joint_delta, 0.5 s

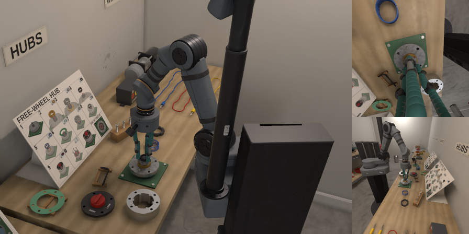R joints -93 46 19 128 -10 39 33, 243 365 83, 0 0 -100, 8 -100 0, 30. Torso joints 778. Base. Camera -899 435 1013, 83 -13 -55, -11 -99 7

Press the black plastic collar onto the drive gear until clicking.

R499501520502506475507490 B500500500
